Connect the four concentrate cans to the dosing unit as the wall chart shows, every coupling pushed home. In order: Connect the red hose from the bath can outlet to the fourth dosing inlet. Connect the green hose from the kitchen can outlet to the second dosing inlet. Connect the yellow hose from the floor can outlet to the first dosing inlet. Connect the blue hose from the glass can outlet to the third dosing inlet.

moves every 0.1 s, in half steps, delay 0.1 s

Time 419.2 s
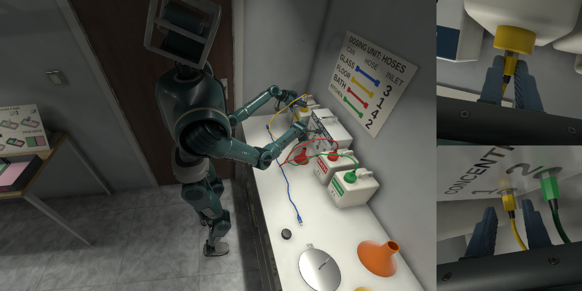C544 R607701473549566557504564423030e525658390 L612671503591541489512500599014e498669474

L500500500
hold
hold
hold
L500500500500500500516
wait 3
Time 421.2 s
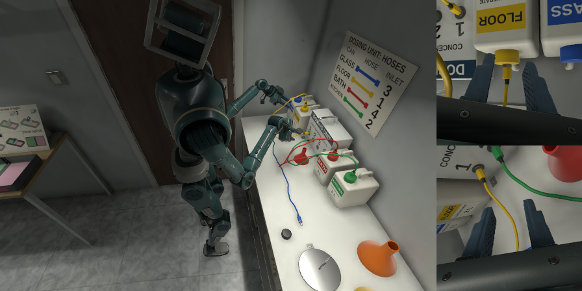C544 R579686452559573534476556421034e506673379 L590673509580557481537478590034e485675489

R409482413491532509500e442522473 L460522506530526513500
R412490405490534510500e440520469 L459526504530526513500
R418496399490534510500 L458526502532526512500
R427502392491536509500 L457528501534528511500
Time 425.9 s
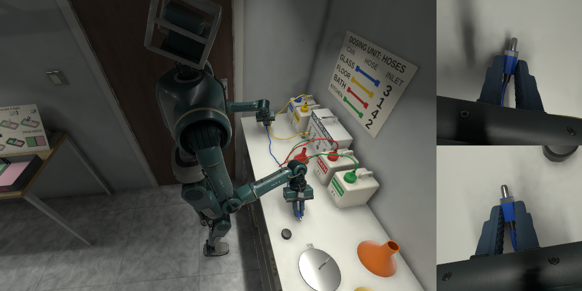C544 R564711355509588453401505491014e491678356 L559708511524591535597481482014e476671514

R441442571500456488500e440504478 L468420513463472474500e451502515
R432450585500452488500e440502478 L482430512462468473500
R432454596501450490500e447500486 L496440514462468473500
R434460604501452490500e452502504 L511450512461468474500
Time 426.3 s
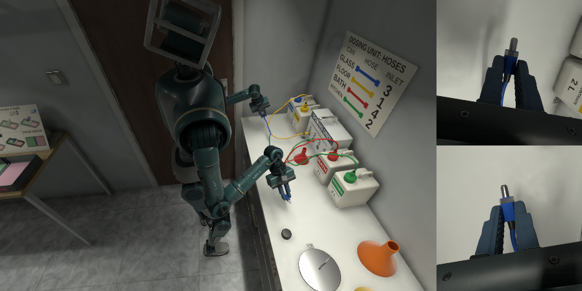C544 R552699371531587461409514461014e480679352 L554692514536592517592462509014e467672516

R439464610501452490500e446506534 L522454511461466474500
R452466617500452491500e481506528 L533460510462464475500
R467468623500452491500e539502508 L541462509461464474500
R485474620496454493500e571502514 L547466506461464474500
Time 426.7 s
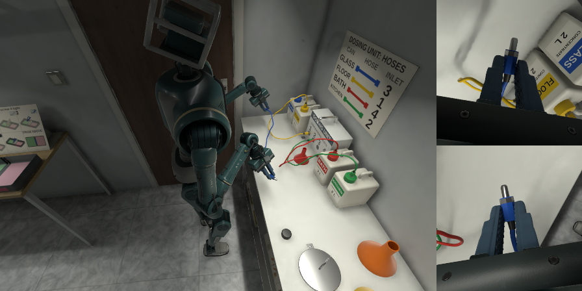C544 R540691395548584475429520432014e471680356 L559683516551586502578453542014e466674511

R502478617495456496500e576500538 L550466504461464474500
R526482614493458499500e565500565 L551466506463464474500
R548484608492460502500e550496580 L553466505463464474500
R572488599493460504500e557488580 L553466501463464474500
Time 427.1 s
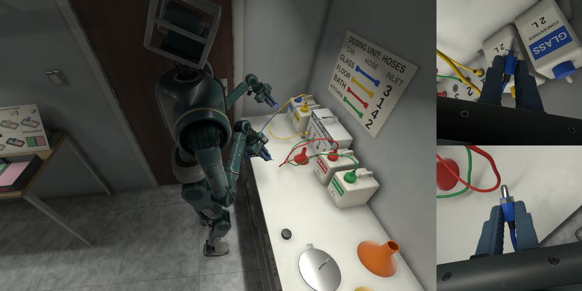C544 R542686418556582488454518413014e486680363 L569676517566574494554457572014e472677502

R592490589492462507500 L552466499463464474500
R608494573493464508500 L550466500464466476500
R617496557495466507500 L547466499467468477500
R625500541496470509500 L543470499470470478500
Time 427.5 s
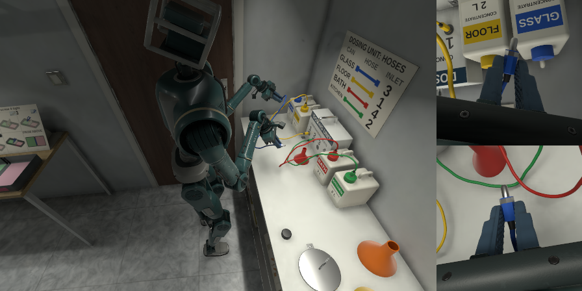C544 R562684436554584497478511403014e500676378 L580668517580560495527473592014e480677491

R629502528498472508500e585454518 L538470500471470480500
R630504513500472509500e583450507 L538472500471472480500
R624504501502474508500 L535474501474474482500
R600504496502480508500 L528480501481480485500e515492474
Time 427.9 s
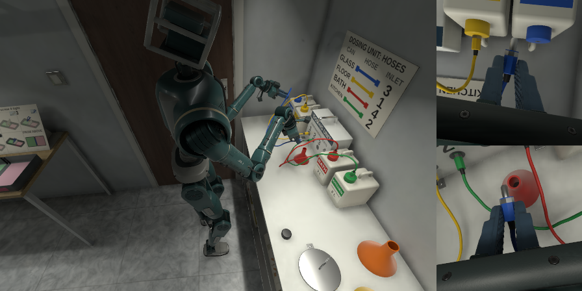C544 R587686441548587506498508400014e517667382 L588663517588547500504492600014e486676481

R568502495502488504500 L519486501488486491500e507496492
R537502496501494502500 L507494501493494495500
L502498499
L500500500500500500500
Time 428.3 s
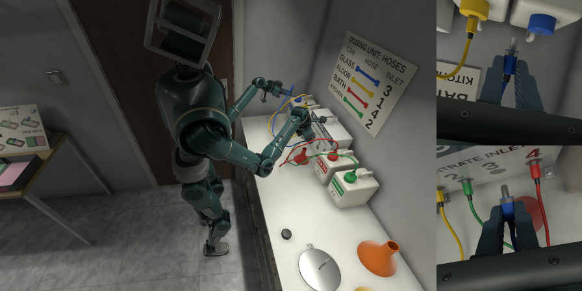C544 R600686440545589510506508401014e525660383 L592660517591541504495500600014e488675477

hold
hold
hold
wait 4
R505508504 L512502509
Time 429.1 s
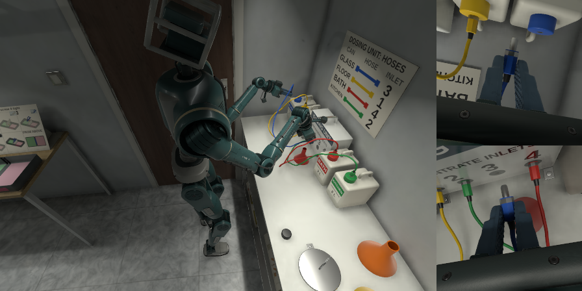C544 R600686440545589510506508401014e525660383 L592660517591542504495500600014e488674477

R508520511 L529504520
R515534519502500499500 L548506533
R520542523 L556508540500498500500
R519546522 L556508540
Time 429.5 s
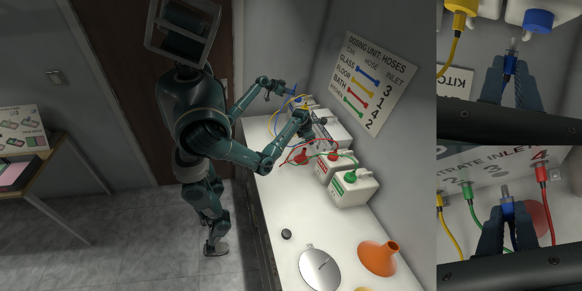C544 R603693443545589511506509401014e526659386 L600661523591542505495500600014e495671482

R517546518 L550510537
R513542511 L535514527
R510540506 L523518517
R506532503 L512516509
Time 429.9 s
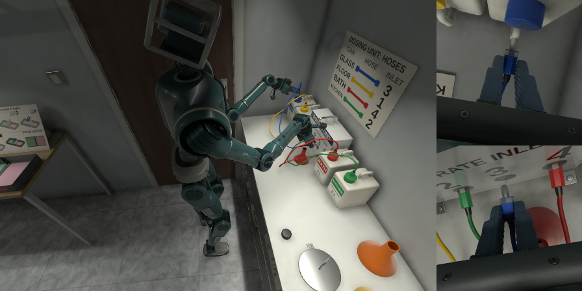C544 R606702446545588511506509401014e526658389 L609664529591542505495500600014e500668487

R504522500 L508510507
R502512499 L504506503
R500506500500502500500 L503502501e497502506
hold
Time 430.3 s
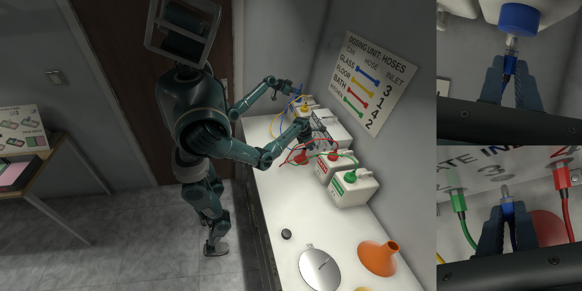C544 R606705446546588511506509401014e526657389 L610666530591542505494500600014e500668488

R500498500 L500500500
hold
hold
hold
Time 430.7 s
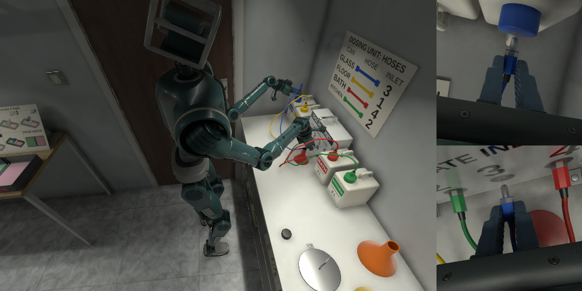C544 R606705446546588510505509401014e526657390 L610666530591542505494500600014e500668488

hold
R504500500500498500500
R509500500
R513500500
R512500500
R512498500
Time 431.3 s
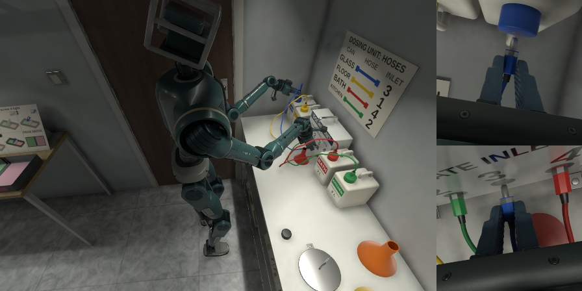C544 R608705446546588511506509401014e527656390 L610666530591542505494500600014e500668488

R512498500501500497500
R514496501500500496500
R516496500
R519494501501500493500
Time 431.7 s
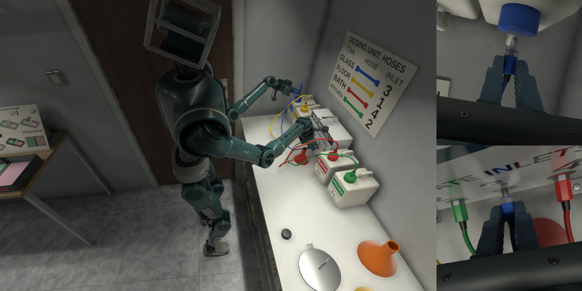C544 R610705446546588511506509401014e528654391 L610665530591541505494500600014e500668488

R519492501
R523492501501502493500
R526490502500502491500
R530490500500500488500
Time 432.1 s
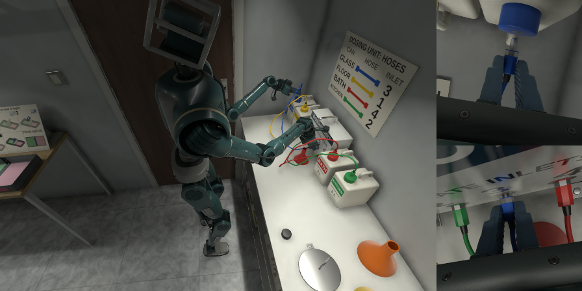C544 R611705446547588510506509401014e529653392 L609665530591541505494500600014e500668488

R528488501501500490500
R532486501
R503502501500500500500
hold
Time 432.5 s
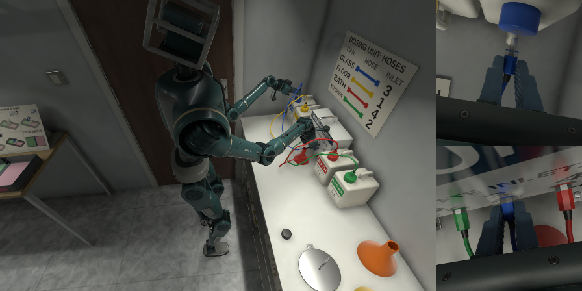C544 R612705446547588510506508401014e529653392 L609665530591541505494500600014e500668488

hold
hold
hold
hold
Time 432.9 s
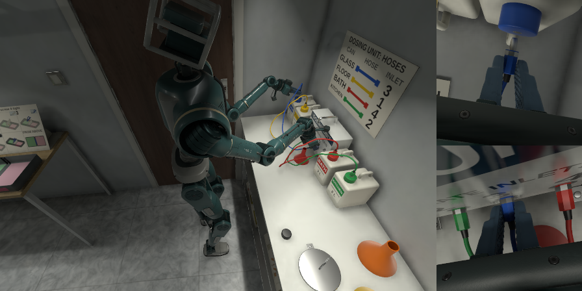C544 R612705446548587510506508401014e529653392 L610666530591541505494500600014e500668488

hold
hold
hold
R500500500500500500500
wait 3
R500500500500500500516
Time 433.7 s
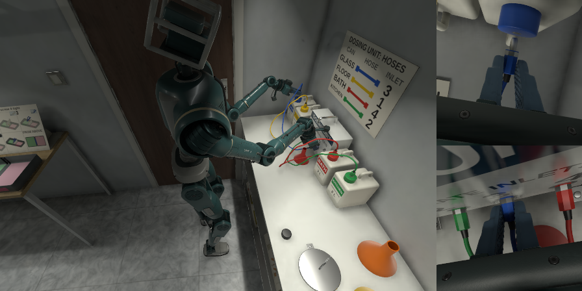C544 R612705446548587510506508401014e529654392 L610666530591542505494500600014e500668488

L500504500
L501508502
R500502500 L501512502498500501500
L498512501
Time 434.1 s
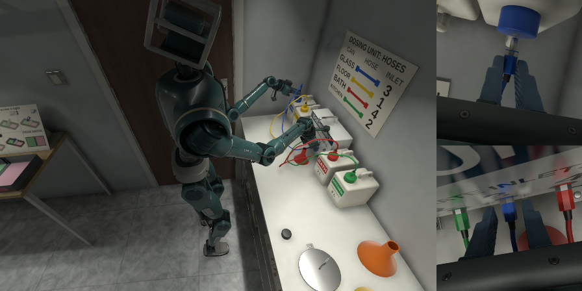C544 R612705446548587510506508401030e529654392 L610666530591542505494500600014e500668488

L498512501
L500512500
R500496500 L500516500
R497494499 L500520500499500503500
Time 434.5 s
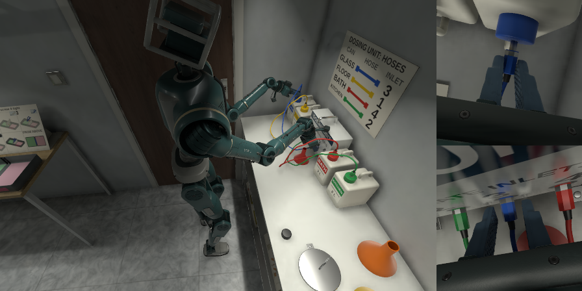C544 R612705446548587510506508401030e529653392 L610668530591541505494501600014e499668488

R496492497 L500524500500500504500
R495490498 L500526500501500506500
R496490500 L499526498499500507500
R496490500 L499530498
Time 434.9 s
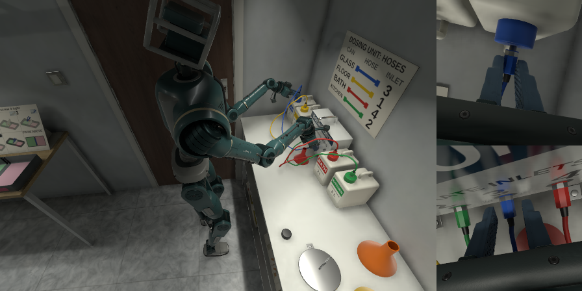C544 R611703446548587510506508401030e528654391 L610669530591541505494500600014e499669488

R498492501 L497536499498502508500
R498492501 L497540499499502510500
R497492499 L497544499
R497490499 L497540499500500512500
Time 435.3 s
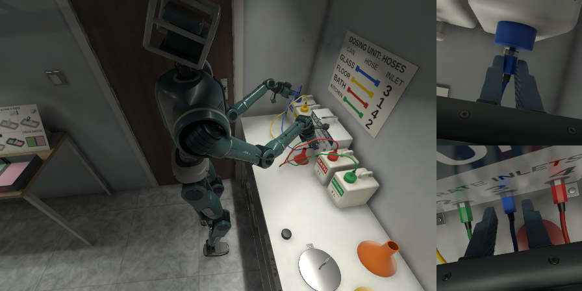C544 R610701446548587510506508401030e528655390 L610671530591541505495500600014e499669488

R497492499 L497546499498500513500
R498494501 L497550499
R504504503 L504504503500500500500
R506508503
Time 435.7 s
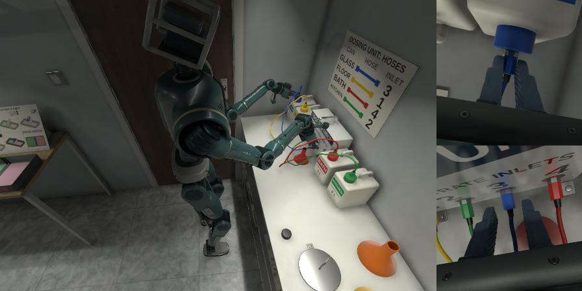C544 R609699445548587510506508401030e527656390 L610671530591541505494500600014e499669488

hold
hold
hold
hold
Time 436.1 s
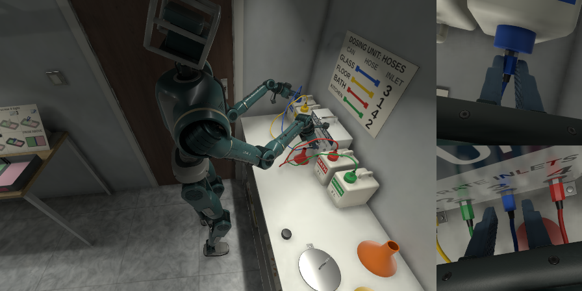C544 R609699446548587510506508401030e528656390 L610671530591541505495500600014e499669488

L501502502500500500500
hold
hold
hold
L500500500
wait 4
L500500500500500500516
hold
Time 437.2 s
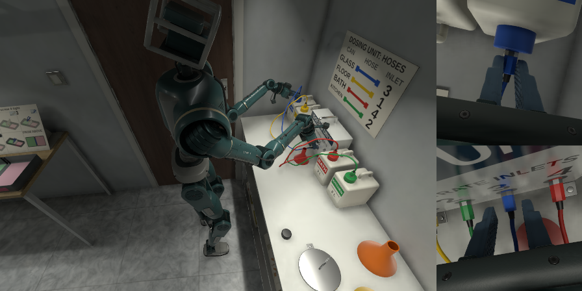C544 R609700446548587510506508401030e528656390 L610671530591541505495500600014e499669488

hold
hold
Le498502508
Le490504519
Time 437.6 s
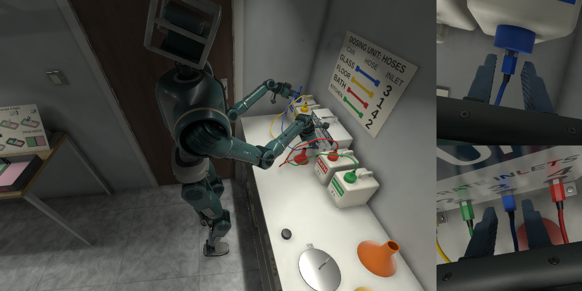C544 R609700446548587510506508401030e528656390 L610671530591541505495500600030e499669488

Le484504529
L496500502
R497496499 L485500501
R491490500 L465498499
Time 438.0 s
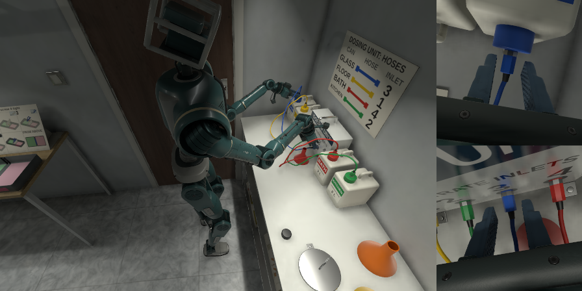C544 R609699446548587510506508401030e528656390 L609671530591541505495500600030e496670492

R478476501499500498500 L438494495501498502500
R459458504 L419492489501496502500
R438436511499498498500 L412492480501494502500
R420422516 L414496472e431528465
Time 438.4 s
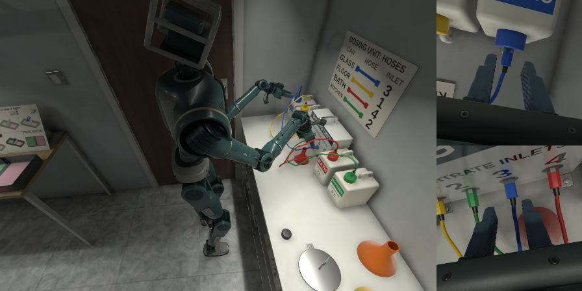C544 R603693446548587510506508401030e525658388 L595669529591542507493499600030e488674489

R412416523 L418500467e427524471
R419420523499502503500 L425500468499502498500e428520480
R440438519 L444500476499504498500e447512483
R461460512 L462502484497506499500e466506489
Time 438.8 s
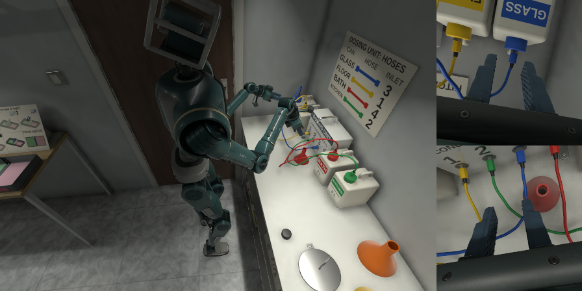C544 R586676451548587510506508401030e521662389 L579669522591541507492499600030e473679482

R482482505 L483500493
R494494501 L495500498500502500500
hold
hold
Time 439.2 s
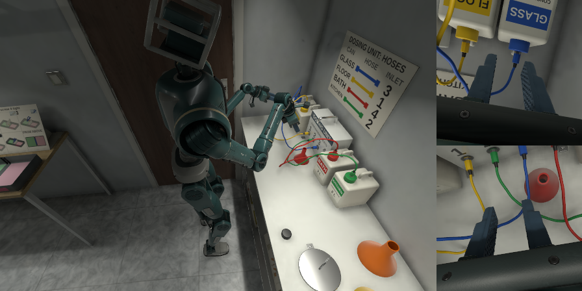C544 R583672452548587510506508400030e521661391 L575669521591541505495500600030e469680481

hold
hold
hold
hold
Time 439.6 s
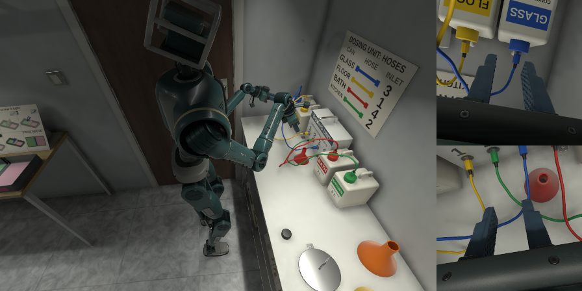C544 R583672452548587510506508400030e521661391 L575669521591541505495500600030e469680481

hold
hold
hold
hold
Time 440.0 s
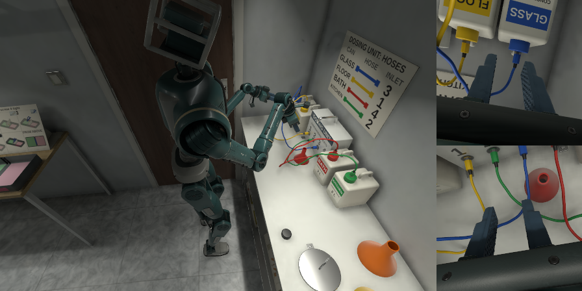C544 R583672452548587510506508400030e521661391 L575669521591541505495500600030e469680481

done
